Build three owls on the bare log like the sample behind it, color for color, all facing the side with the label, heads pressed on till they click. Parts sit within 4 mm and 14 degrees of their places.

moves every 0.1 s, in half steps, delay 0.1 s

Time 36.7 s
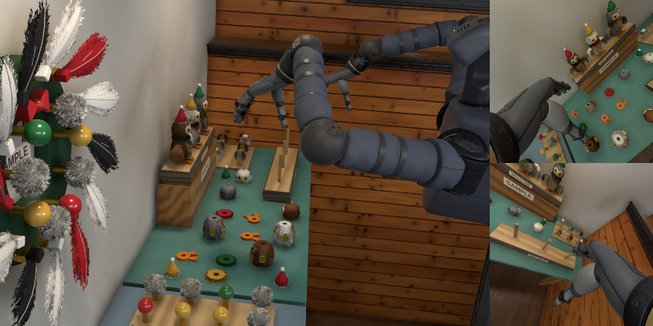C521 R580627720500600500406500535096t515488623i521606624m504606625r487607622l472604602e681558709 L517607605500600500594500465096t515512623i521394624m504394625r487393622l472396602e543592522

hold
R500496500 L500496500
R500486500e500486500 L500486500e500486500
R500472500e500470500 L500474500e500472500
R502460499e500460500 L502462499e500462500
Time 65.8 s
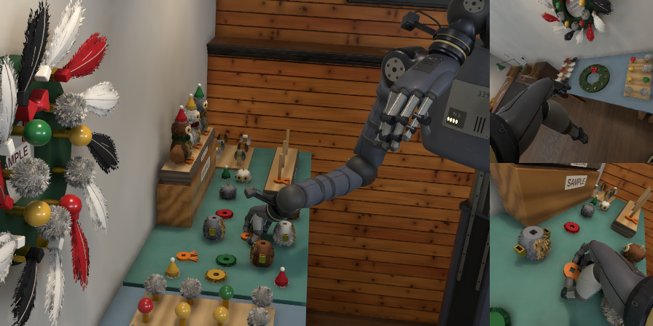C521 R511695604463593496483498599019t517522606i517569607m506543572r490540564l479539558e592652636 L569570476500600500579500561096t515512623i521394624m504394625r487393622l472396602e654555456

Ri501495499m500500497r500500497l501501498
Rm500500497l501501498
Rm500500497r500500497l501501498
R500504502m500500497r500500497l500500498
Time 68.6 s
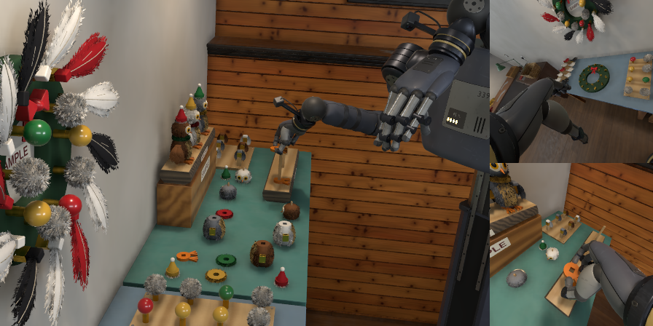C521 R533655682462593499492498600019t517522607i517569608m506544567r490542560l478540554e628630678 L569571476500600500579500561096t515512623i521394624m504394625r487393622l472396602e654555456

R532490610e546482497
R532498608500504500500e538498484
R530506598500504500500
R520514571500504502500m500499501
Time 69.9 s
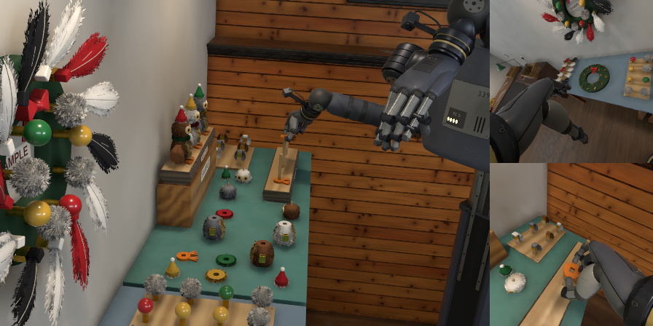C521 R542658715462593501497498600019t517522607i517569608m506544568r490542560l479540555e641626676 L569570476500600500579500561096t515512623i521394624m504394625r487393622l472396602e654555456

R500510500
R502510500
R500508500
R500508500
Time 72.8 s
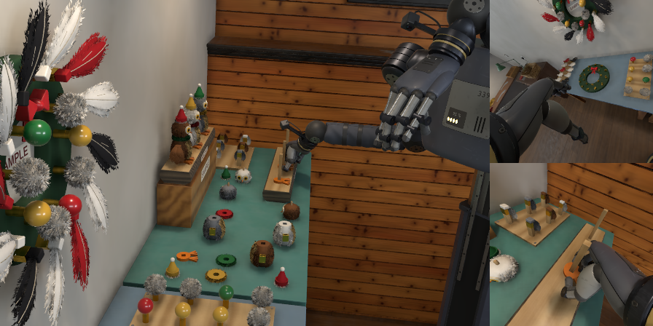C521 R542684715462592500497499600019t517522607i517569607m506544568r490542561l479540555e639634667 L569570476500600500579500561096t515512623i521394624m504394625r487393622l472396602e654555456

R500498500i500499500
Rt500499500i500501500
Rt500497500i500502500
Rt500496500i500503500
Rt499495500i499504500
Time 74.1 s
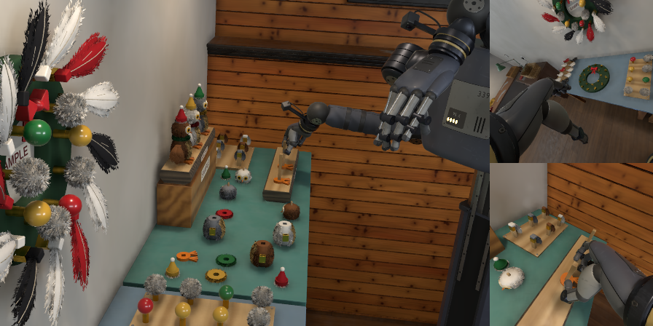C521 R542666715462592500497499600028t516517607i516577608m506543574r490540565l479540558e641630672 L569570476500600500579500561096t515512623i521394624m504394625r487393622l472396602e653555456

R471410447500496500500e469488529
R458430423500496500500l500500501e452500524
R451452408500494500500e438510516
R448470400500494500500e429514512
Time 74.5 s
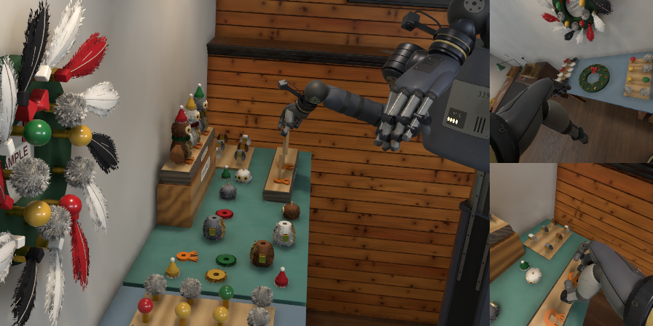C521 R535648701462592499495498600028t516517607i516577608m506543574r490540566l478539559e635627678 L569570476500600500579500561096t515512623i521394624m504394625r487393622l472396602e654555456

R445484397500494500500e420516506
R445494397500494500500e414518501
R445502397500494498500e410516497
R445506397500492498500e408514490
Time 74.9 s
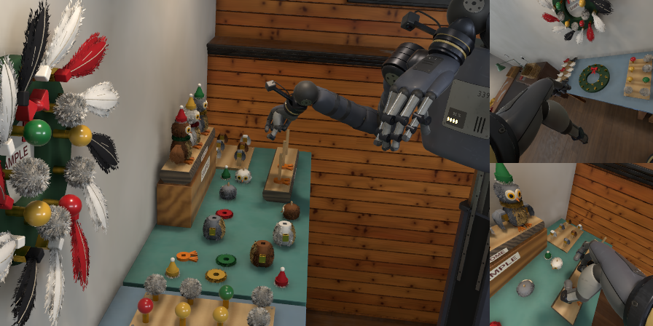C521 R524645679462592498491498600028t516517607i516577608m506543574r490540566l478539560e618630680 L569571476500600500579500561096t515512623i521394624m504394625r487393622l472396602e654555456

R445510397500492500500e408514479
R447516396498494500500e411514473
R447520396498494500500e411514465
R447522398500494500500e416514456
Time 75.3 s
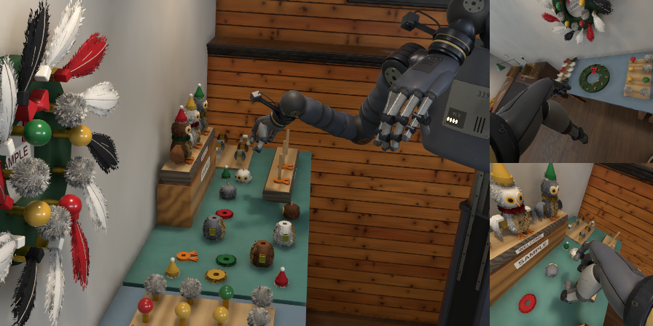C521 R510648653462592496485498599028t516517607i516577608m506543574r490540566l478539560e593634674 L569570476500600500579500561096t515512623i521394624m504394625r487393622l472396602e654555456

R447524398500494500500e422516446
R449528398498492498500e430516436
R449530398498492498500e437516431
R449532398500492500500e442514426
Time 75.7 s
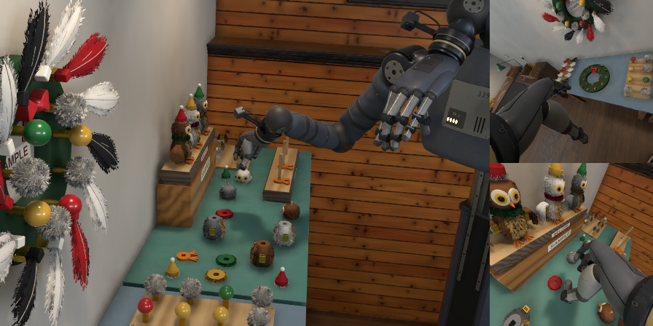C521 R499654631463593495481498598028t516517607i516577608m506543574r490540566l478539560e576637660 L569570476500600500579500561096t515512623i521394624m504394625r487393622l472396602e654555456

R450536400e450514422
R448538400498494500500e457510419
R450540402498492500500e463508416
R450542402498492500500e467504415
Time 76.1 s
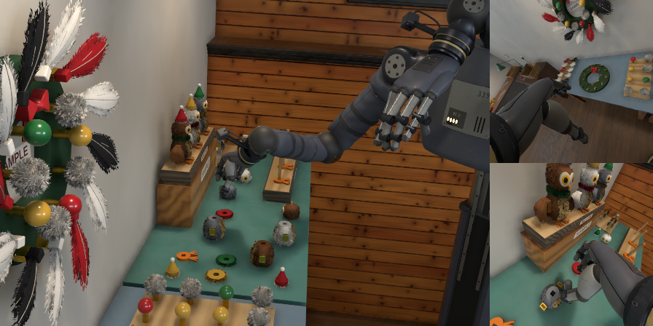C521 R488661612463593494477497597028t516517607i516577608m506543574r490540566l478539560e568639647 L569570476500600500579500561096t515512623i521394624m504394625r487393622l472396602e654555456

R452546403498494500500e469500414
R453550405498494500500e472494412
R453556407500494500500e476488411
R456560413500494500500e479482412
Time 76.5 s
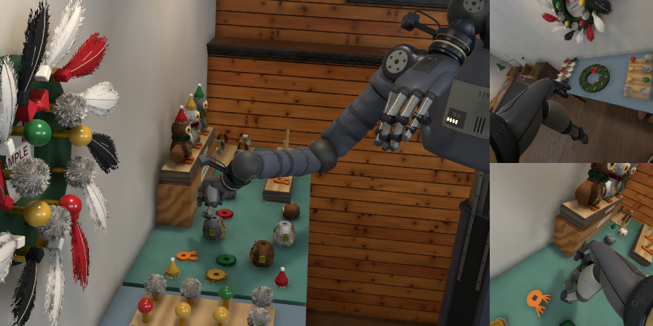C521 R478671590464593492473498596028t516517607i516577608m506543574r490540566l478539560e561639627 L569570476500600500579500561096t515512623i521394624m504394625r487393622l472396602e654555456

R460566420e483478414
R470566439498496500500e486480427
R482556463
R493540485
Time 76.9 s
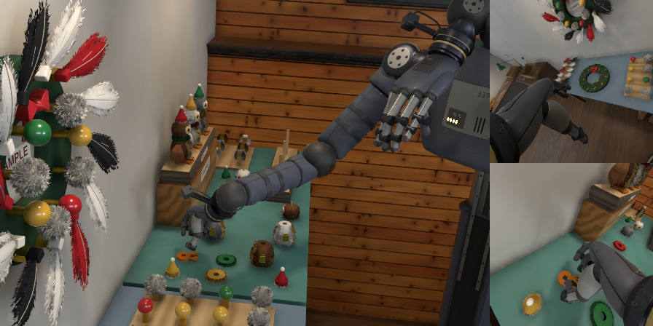C521 R470685575464593491470497595028t516517607i516577608m506543574r490540566l478539560e556634609 L569571476500600500579500561096t515512623i521394624m504394625r487393622l472396602e654555456

R499520496
hold
hold
hold
R500522502
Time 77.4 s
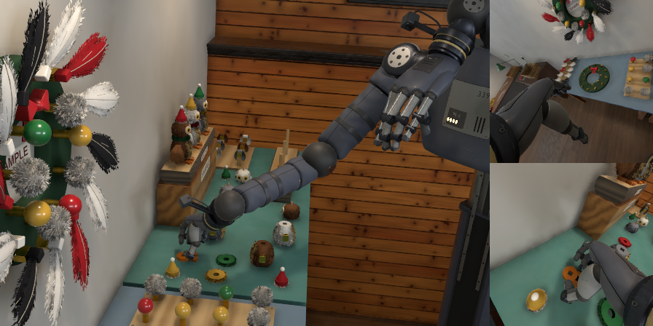C521 R469688574464593491470498595028t516517607i516577608m506543574r490540566l478539560e556633605 L569570476500600500579500561096t515512623i521394624m504394625r487393622l472396602e654555456

R501540504
R503532504
R502516500
hold
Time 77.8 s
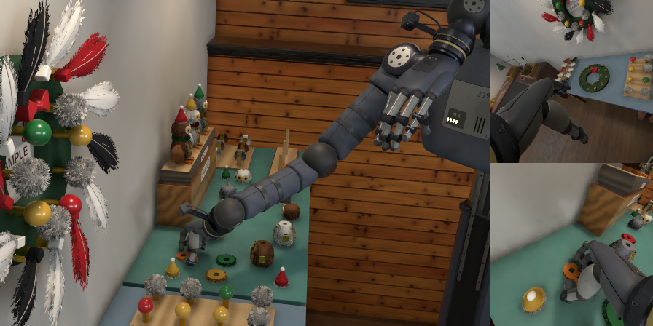C521 R469694574464593491470498595028t516517607i516577608m506543574r490540566l478539560e556633603 L569571476500600500579500561096t515512623i521394624m504394625r487393622l472396602e654555456

hold
Rt499499500
hold
Rt500504500i501496500
Ri500495500
Rt500504500i500495500
